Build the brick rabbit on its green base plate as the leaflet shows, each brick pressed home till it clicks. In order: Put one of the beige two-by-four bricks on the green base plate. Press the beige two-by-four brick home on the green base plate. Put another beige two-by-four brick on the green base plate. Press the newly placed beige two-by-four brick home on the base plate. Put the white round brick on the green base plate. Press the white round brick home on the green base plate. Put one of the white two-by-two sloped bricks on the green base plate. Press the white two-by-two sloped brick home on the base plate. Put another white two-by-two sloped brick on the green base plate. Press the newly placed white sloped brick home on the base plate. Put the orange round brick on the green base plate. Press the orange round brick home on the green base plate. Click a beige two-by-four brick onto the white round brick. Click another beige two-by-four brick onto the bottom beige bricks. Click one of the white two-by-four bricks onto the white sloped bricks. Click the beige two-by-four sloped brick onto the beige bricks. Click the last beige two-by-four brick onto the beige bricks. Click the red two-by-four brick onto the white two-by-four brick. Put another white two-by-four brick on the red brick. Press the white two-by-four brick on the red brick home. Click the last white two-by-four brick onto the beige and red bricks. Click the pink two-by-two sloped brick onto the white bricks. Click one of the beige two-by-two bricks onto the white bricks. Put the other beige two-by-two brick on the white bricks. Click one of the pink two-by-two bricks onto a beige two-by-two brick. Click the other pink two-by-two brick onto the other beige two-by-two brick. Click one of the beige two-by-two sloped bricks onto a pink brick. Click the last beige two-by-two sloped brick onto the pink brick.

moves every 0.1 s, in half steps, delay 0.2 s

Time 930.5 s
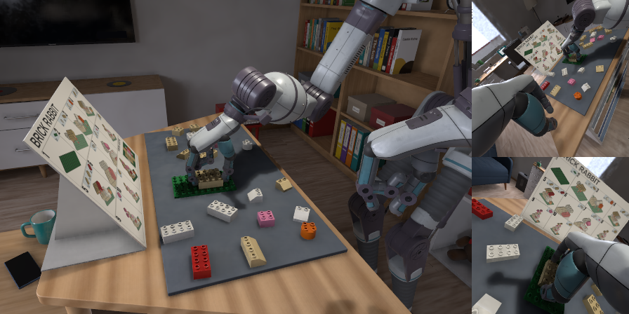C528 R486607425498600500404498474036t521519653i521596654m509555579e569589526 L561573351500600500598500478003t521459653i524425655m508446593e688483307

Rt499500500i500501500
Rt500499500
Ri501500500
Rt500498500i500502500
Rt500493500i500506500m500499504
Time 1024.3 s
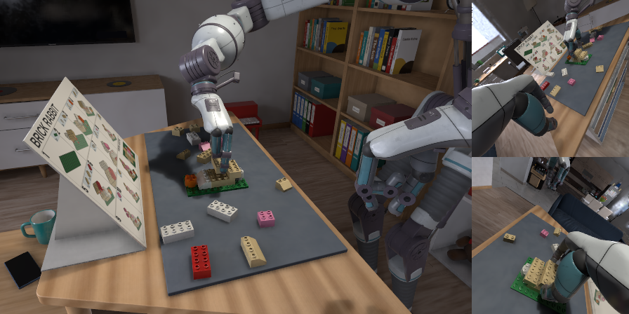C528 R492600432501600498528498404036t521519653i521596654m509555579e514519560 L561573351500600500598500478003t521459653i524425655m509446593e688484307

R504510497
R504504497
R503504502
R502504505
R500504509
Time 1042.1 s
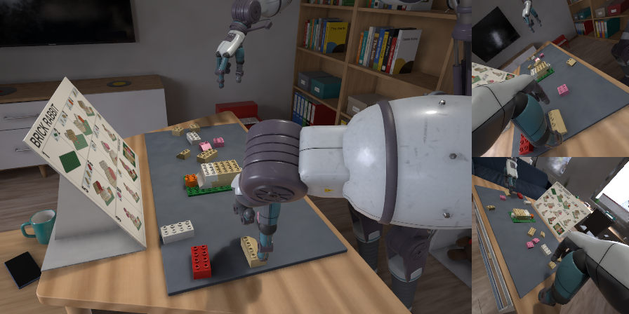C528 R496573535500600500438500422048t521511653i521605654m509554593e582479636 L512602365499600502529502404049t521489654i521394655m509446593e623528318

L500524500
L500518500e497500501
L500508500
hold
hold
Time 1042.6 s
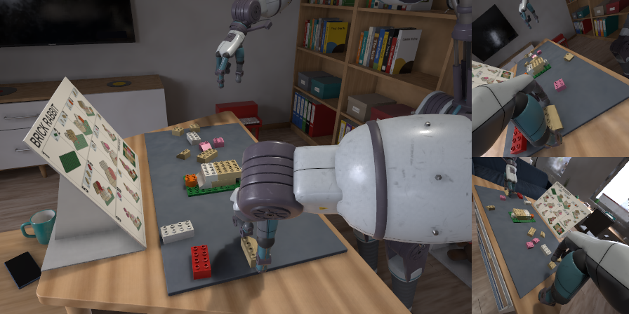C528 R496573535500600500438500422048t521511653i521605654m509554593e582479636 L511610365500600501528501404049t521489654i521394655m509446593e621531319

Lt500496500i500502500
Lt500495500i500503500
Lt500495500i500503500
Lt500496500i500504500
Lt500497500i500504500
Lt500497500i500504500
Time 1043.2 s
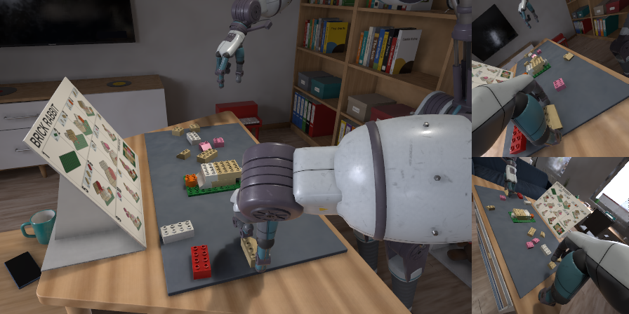C528 R496573535500600500438500422048t521511653i521605654m509554593e582479636 L511609365500600501528501404043t521485654i521397655m509446593e621531319

Lt500497500i500505500
Lt500497500
Lt501491499i501510499m500500498
Lt502479497i503521497m500501496
Lt502469494i504530494
Lm500500496
Lt502468493i504532493m500500496
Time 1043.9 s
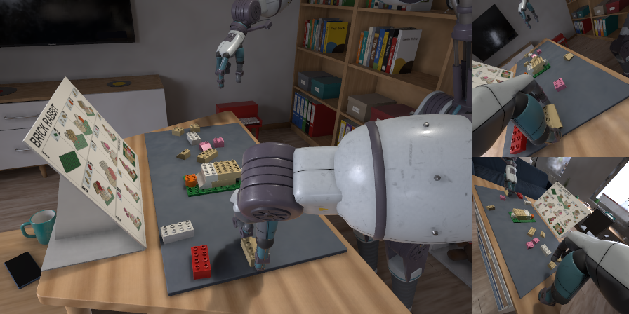C528 R496573535500600500438500422048t521511653i521605654m509554593e582479636 L511609365500600501528501404036t522481653i522403655m509446590e621531319

Lm500500496
Lm500500496
hold
Lm500500496
L500498500
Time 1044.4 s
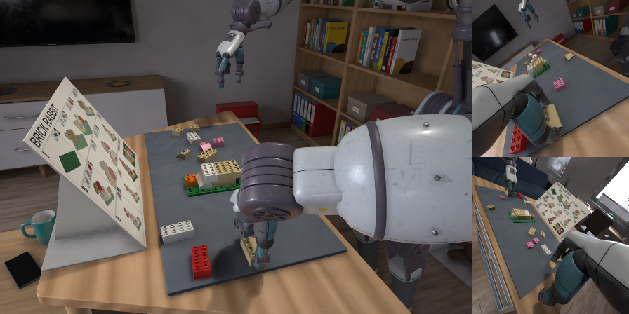C528 R496573535500600500438500422048t521511653i521605654m509554593e582479636 L511609365500600501528501404035t521480653i521403655m509446585e621531319

L499486502m500499497
L499472506
L494468527
L492474551m500499498
L488478576
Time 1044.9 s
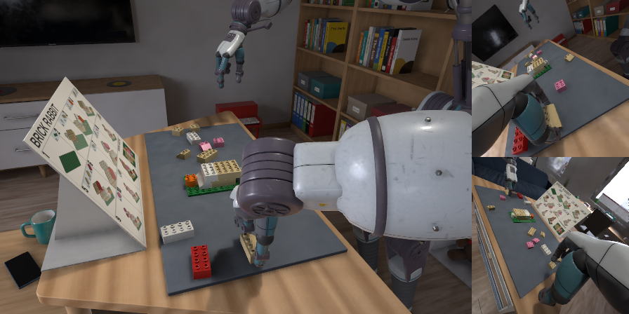C528 R496573535500600500438500422048t521511653i521605654m509554593e582479636 L511607366500600501529501404036t521480653i521403655m509445580e621530319

L485478588e471502511
L482476598e464502515
L482476602e460504519
L482476602e458508522
L484478603e456510526
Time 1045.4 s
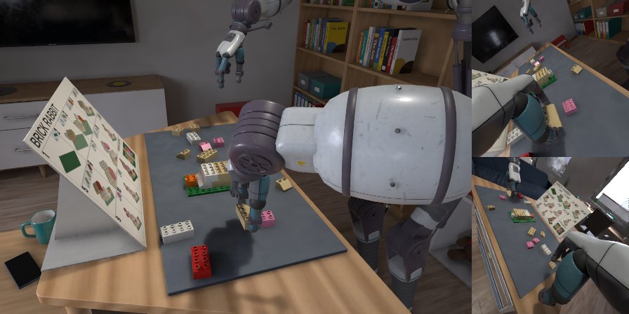C528 R496573535500600500438500422048t521511653i521605654m509554593e582479636 L508601384500600501528501404036t521480653i521403655m509445578e616530321

L482476602e453510527
L480476601e451508530
L482480602e450508532
L484486599e451510535
L487496589e456512535
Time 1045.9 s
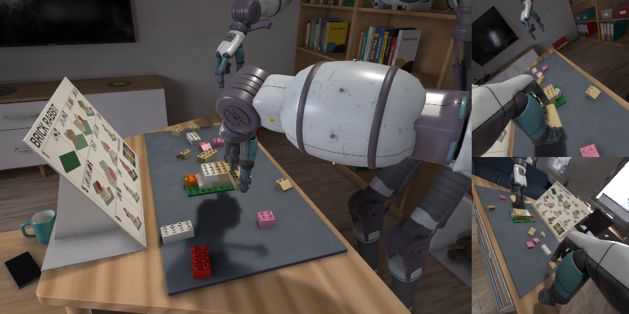C528 R496573535500600500438500422048t521511653i521605654m509554593e582479636 L504595410500600501529501404036t521480653i521403655m509445578e604532328

L487502573
L490512554
L495522538
L497520521
L499514506
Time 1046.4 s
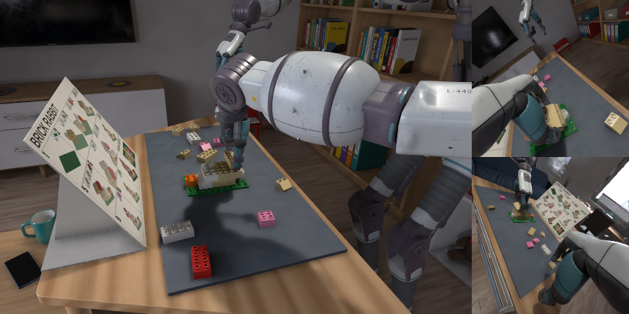C528 R496573535500600500438500422048t521511653i521605654m509554593e582479636 L500595431500600501528501404036t521480653i521403655m509445578e592536337

L501508498
L501504498
hold
hold
L500498500
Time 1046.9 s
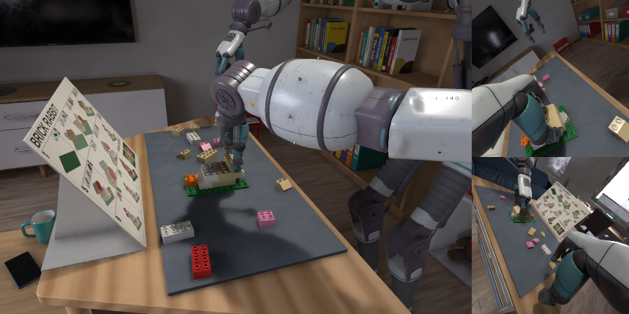C528 R496573535500600500438500422048t521511653i521605654m509554593e582479636 L500597433500600501528501404036t521480653i521403655m509445578e592537338

L500496500
L498498499
L497502498
L501504498502502501500
L505502498
L503502502
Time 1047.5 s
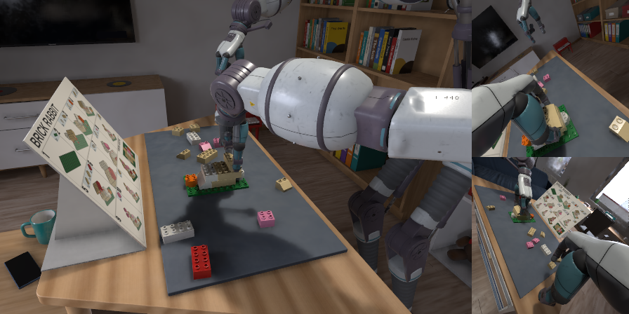C528 R496573535500600500438500422048t521511653i521605654m509554593e582479636 L500597433500600501528501404036t521480653i521403655m509445578e592537338

L497502505500498500500
L497502501500500500500
L498502495500502500500
L502502497500500500500
L504502505
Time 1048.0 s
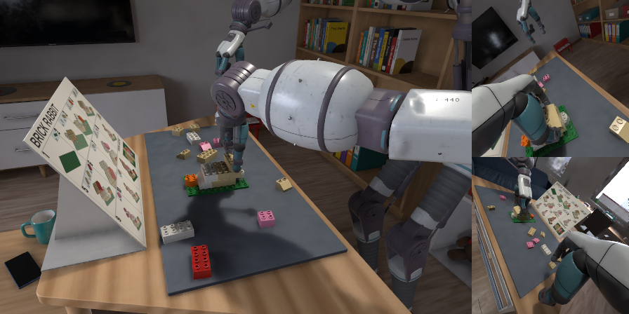C528 R496573535500600500438500422048t521511653i521605654m509554593e582479636 L500598433499600502528502404036t521480653i521403655m509445578e593537338

L500502504
L496502500500502500500
hold
L498504499500500500500
L502508501
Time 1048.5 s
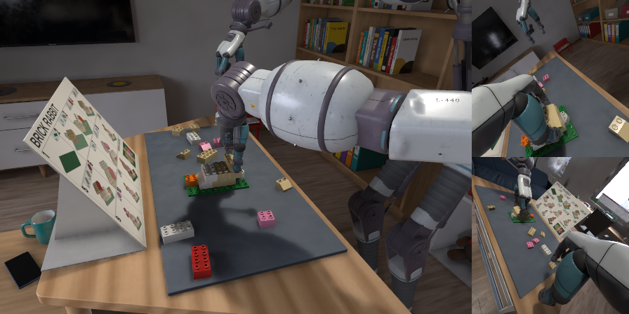C528 R496573535500600500438500422048t521511653i521605654m509554593e582479636 L500598433500600502528502404036t522480653i521403655m509445578e593537338

L503512499
L500518500
L500520500
L500520500
L501520498
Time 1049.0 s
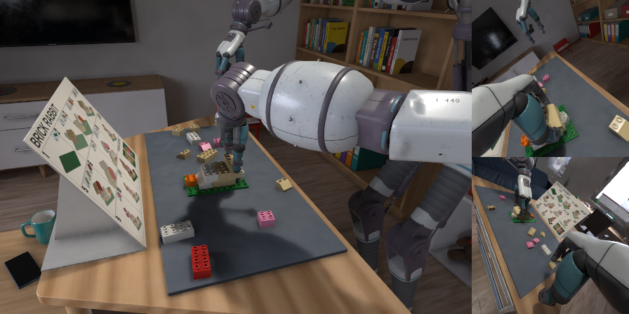C528 R497573535500600500438500422048t521511653i521605654m509554593e582479636 L500598433499600502528502404036t521480653i521403655m509445578e593538339

hold
hold
R498500499
L500518500
L500524500
L500526500
